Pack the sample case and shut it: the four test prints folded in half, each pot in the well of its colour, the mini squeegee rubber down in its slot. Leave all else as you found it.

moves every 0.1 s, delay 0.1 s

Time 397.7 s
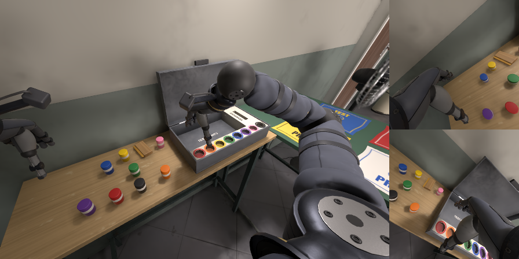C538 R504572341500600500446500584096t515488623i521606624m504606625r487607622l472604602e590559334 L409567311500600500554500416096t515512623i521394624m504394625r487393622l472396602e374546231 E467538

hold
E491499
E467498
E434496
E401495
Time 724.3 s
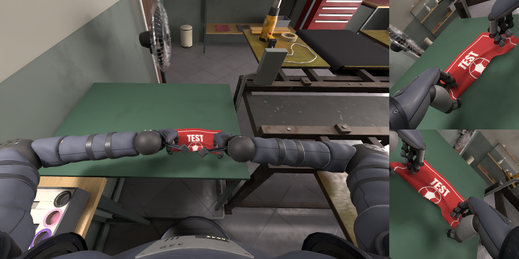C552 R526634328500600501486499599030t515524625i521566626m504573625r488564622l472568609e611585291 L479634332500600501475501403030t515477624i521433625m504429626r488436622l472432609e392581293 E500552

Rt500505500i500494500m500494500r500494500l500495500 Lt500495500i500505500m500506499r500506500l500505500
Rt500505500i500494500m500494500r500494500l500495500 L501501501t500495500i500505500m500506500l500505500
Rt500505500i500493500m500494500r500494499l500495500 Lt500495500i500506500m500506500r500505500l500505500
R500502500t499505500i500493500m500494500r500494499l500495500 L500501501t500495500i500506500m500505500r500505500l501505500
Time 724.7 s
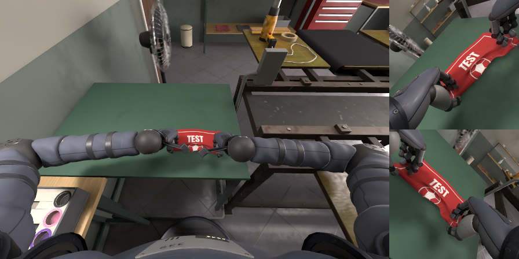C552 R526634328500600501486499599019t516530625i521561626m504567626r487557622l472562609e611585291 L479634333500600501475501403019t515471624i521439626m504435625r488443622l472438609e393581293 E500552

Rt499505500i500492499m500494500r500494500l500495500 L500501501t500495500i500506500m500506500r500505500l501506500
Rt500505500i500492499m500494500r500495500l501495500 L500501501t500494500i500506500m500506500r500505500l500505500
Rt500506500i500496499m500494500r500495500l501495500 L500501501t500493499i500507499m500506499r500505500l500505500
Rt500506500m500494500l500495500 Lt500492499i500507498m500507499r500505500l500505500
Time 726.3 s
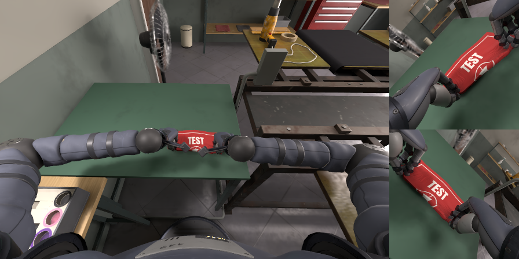C552 R526634328500600501486499599000t515543624i523555626m503555626r487548622l472550609e611585292 L479634333500600500475500403000t514463625i521449626m505451624r488453622l472451609e393581294 E500552

Rl500499500
Li498522489
R500500500 L500499502
R500498500 L500496502
R501495502500501500500 L500493502501501500500
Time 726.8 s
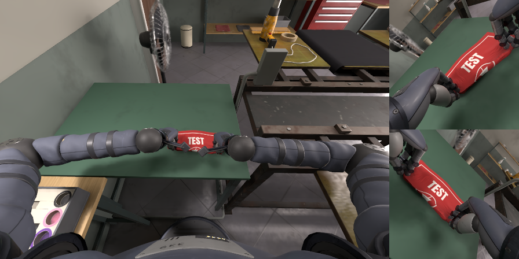C552 R526634328500600500486500599000t514544624i524555626m502555626r487548622l472549609e611584292 L479633333500600500475500403000t514462624i521449626m503451624r488453622l472451609e393581294 E500552

R501491503501501500500m502488494r500499500 L500491501t506464481
R500488502 L499489501501501500500
R500487502501501500500 L499487501
R500486504 L499486502501501500500
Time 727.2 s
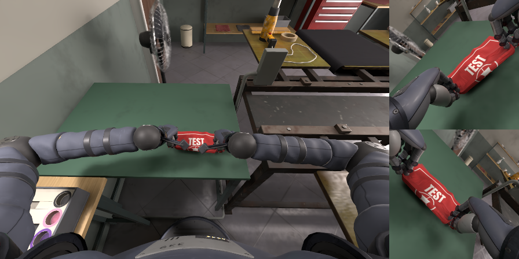C552 R526629329500600502488498599000t513545624i524554626m503555626r487547622l472549609e610583293 L479629334500600502474502403000t514461624i521449626m503451624r488453622l472451609e392579294 E500552

R501487504501501500500 L500486502
R501489503 L500489501
R501491502e499492504 L500491501501501500500
R501492502 L499493502
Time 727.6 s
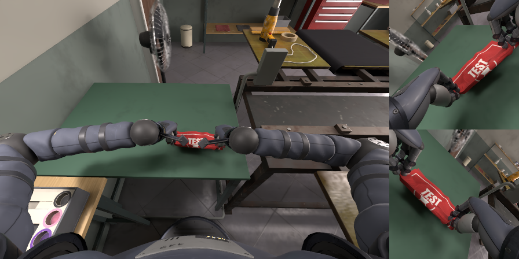C552 R526624330500600502489498599000t513545624i524554626m503555626r487547622l472549609e610580294 L479624335500600503473503404000t514461624i521449626m503451624r488453622l472451609e392577295 E500552

R500495501 L499495501
R500498501501500499500
L500499500
R501500500500500500500
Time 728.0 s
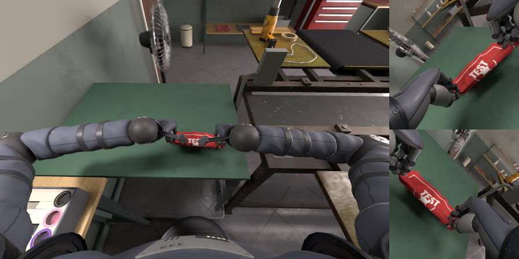C552 R527623331500600503489497599000t513545624i524554626m503555626r487547622l472549609e610579295 L479622335500600503473503404000t514461624i521449626m503451624r488453622l472451609e392576295 E500552

hold
hold
hold
R500497501 L500497501
R500493503501500500500 L500494502501500500500
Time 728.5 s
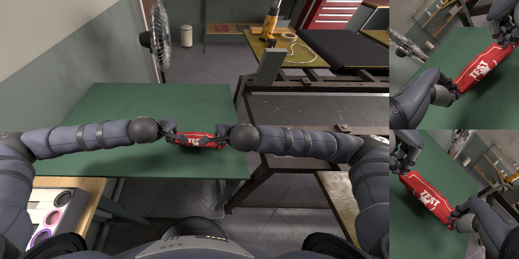C552 R527623331500600503489497599000t513545624i524554626m503555626r487547622l472549609e610579295 L479622335500600503473503404000t514461624i521449626m503451624r488453622l472451609e392576295 E500552

R500489505502500500500 L499490504502499500500
R500487506 L499487505502499500500
R499483507502499500500 L499483506502499500500
R500480508503499500500 L500480507503500500500e501488505
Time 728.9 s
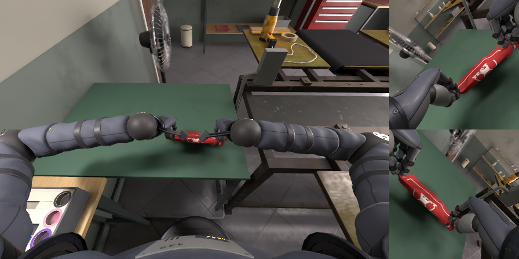C552 R526617334500600505488495599000t513545624i524554626m503555626r487547622l472549609e610577296 L479616337500600506474506404000t514461624i521449626m503451624r488453622l472451609e392574296 E500552

R500479509503499499500 L500479508503500500500
R500479509503499499500 L500478508503499500500
R500478509503499500500 L499478507502499500500
R500478507503499500500 L499478505503499500500
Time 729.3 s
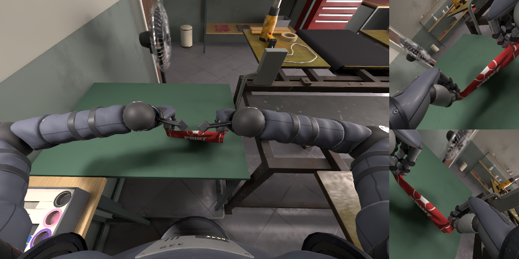C552 R526608338501599510487490599000t513545624i524554626m503555626r487547622l472549609e610573298 L479607341501599510475510404000t514462624i521449626m503451624r488453622l472451609e392569298 E500552

R500478506503499500500 L499478504503499500500
R500478504503499500500e500487504 L500477502504499500500
R500477503504499500500e502487503 L500477501504499500500
R500476503504498500500e502488502 L499477500504499500500
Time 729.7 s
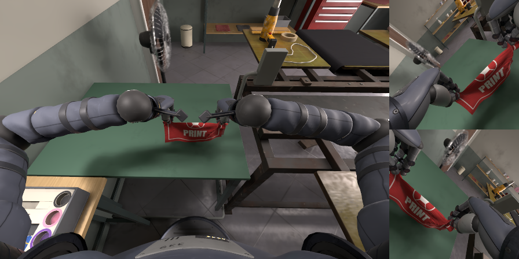C552 R526599340500599514486486598000t513545624i524554626m503555626r487547622l472549609e610569299 L479598342500599515476515404000t514462624i521449626m503451624r488453622l472451609e392566299 E500552

R500477502504498500500e500490502 L499476500504498500500
R500477501504499500500e499488503 L499477499503498500500
R500477501504499500500 L500477499503499500500
R500477502504498500500 L499477499504499500500
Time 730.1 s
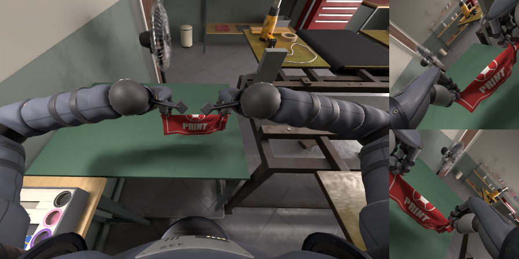C552 R526589341500598520483480597000t513545624i524554626m503555626r487547622l472549609e610564300 L478588342500598520479520404000t514462624i521449626m503451624r488453622l472451609e393562300 E500552

R500480502503498499500 L499480499504499500500
R500484501502499499500 L499484499503499500500e502490502
R500488501502500500500 L499488500e499491501
R500491500 L500492500501499500500
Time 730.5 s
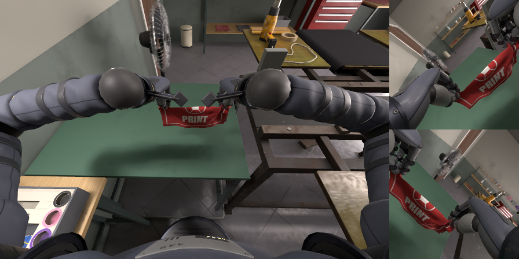C552 R526580342500597525481476595000t513545624i524554626m503555626r487547622l472549609e609560302 L478580342500597525480524405000t514462624i521449626m504451624r488453622l472451609e394557302 E500552

L500495500
hold
R500500500
hold
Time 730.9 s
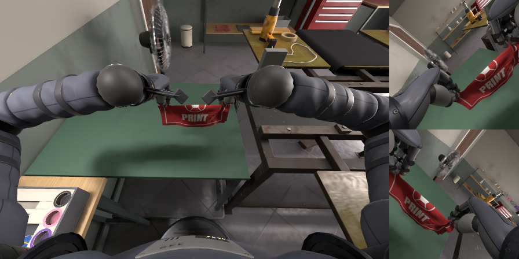C552 R526579342500597525482475595000t513545624i524554626m503555626r487547622l472549609e609559302 L478579342500597526481525405000t514462624i521449626m504451624r488453622l472451609e394556302 E500552

hold
hold
hold
hold
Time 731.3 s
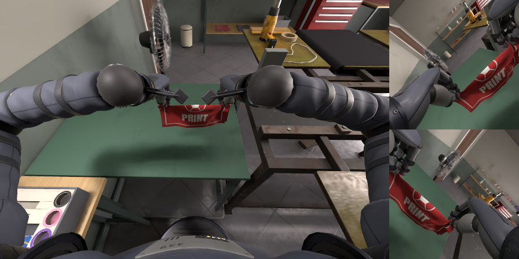C552 R526579342500597525482475595000t513545624i524554626m503555626r487547622l472549609e609559302 L478579342500597526481525405000t514462624i521449626m504451624r488453622l472451609e394556302 E500552

hold
hold
hold
hold
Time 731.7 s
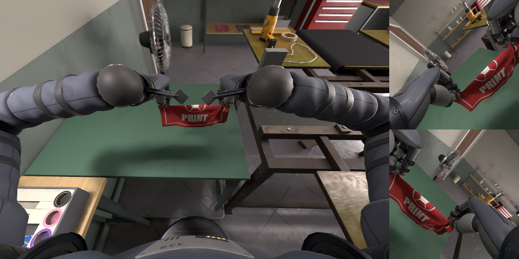C552 R526579342500597525482475595000t513545624i524554626m503555626r487547622l472549609e609559302 L478579342500597526481525405000t514462624i521449626m504451624r488453622l472451609e394556302 E500552

hold
B500500505
B500500512
B500500521
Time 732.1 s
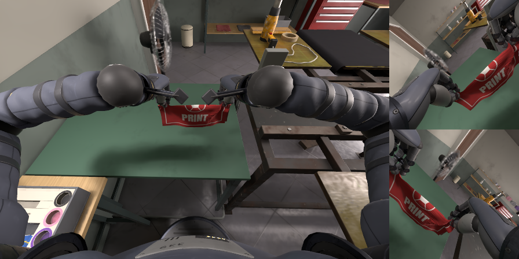C552 R526579342500597525482475595000t513545624i524554626m503555626r487547622l472549609e609559301 L478579342500597526481525405000t514462624i521449626m504451624r488453622l472451609e394556302 E500552

B500500529
R499500500501499500500 L498500500 B500500536
R499500500 B500500542
L499500499 B500500549
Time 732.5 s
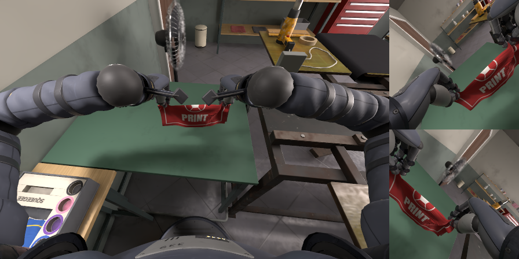C552 R526579342500597526481475595000t513545624i524554626m503555626r487547622l472549609e611559300 L478579342500597526481525405000t514462624i521449626m504451624r488453622l472451609e395556303 E500552

R499499500 B500500555
B500500561
B500500566
B500500570
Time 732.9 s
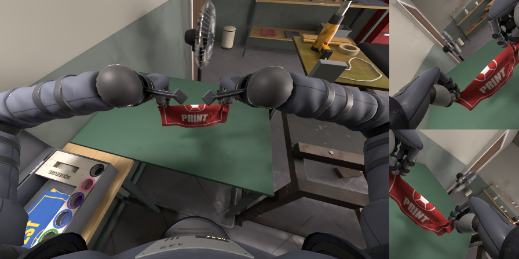C552 R526579342500597526481475595000t513545624i524554626m503555626r487547622l472549609e609559302 L478579342500597526481525405000t514462624i521449626m504451624r488453622l472451609e394556302 E500552

B500500574
R500500499 L499500499 B500500578
B500500581
B500500582
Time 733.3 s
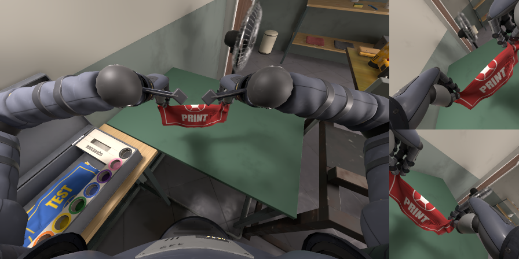C552 R526579342500597526481475595000t513545624i523554626m503555626r487547622l472549609e612559298 L478579342500597526481525405000t515461624i521449626m504451624r488453622l472451609e396556305 E500552

L499499500 B500500583
B500500584
B500500584
B500500583
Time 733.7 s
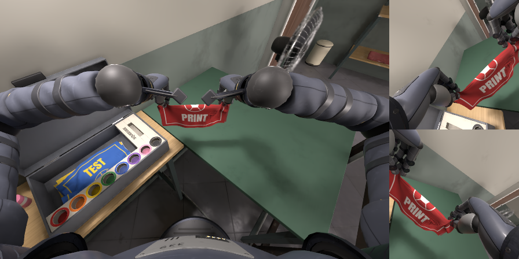C552 R526579342500597526481475595000t512545624i523553626m503555626r487547622l472549609e612559298 L477579342500597526481525405000t515461624i521449626m504451624r488453622l472451609e396556305 E500552

B500500582
B500500579
B500500576
B500500572
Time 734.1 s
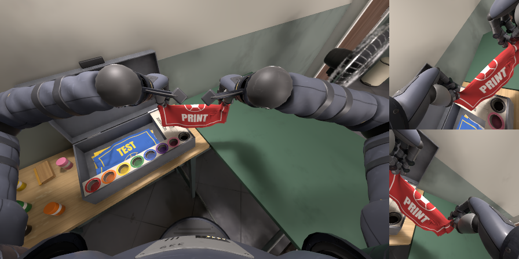C552 R526579342500597526481475595000t512545624i523553626m503555626r487547622l472549609e612559298 L477579342500597526481525405000t515461624i521449626m504451624r488453622l472451609e396556304 E500552

B500500567
B500500562
L501500500 B500500557
B500500551
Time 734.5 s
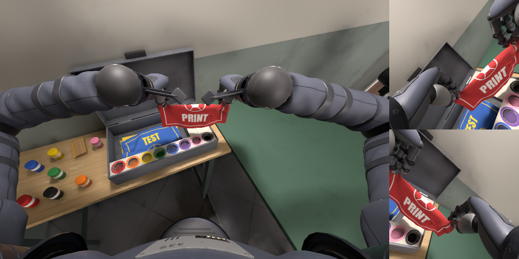C552 R526579342500597526481475595000t512545624i523553626m503555626r487547622l472549609e611559299 L478579342500597526481525405000t515461624i521449626m504451624r488453622l472451609e395556304 E500552

B500500544
B500500537
B500500530
R502500500 B500500522
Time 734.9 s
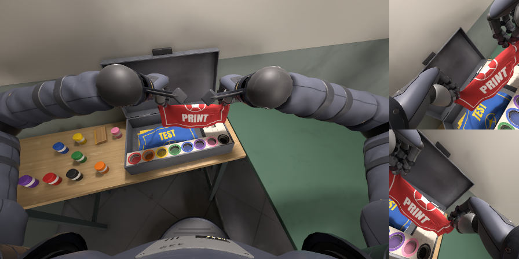C552 R526579342500597526481475595000t512545624i523553626m503555626r487547622l472549609e609559302 L478579342500597526481525405000t515461624i521448626m504452624r488453622l472451609e394556302 E500552

Rt508533481 L501500500 B500500515
L502500500 B500500507
hold
hold
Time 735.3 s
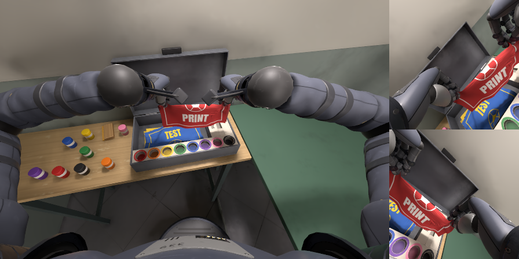C552 R526579342500597526481475595000t512546623i523553626m503556626r487547622l472549609e610559301 L478579342500597526481525405000t515461624i521448626m504452624r488453622l472451609e394556302 E500552

hold
hold
hold
hold
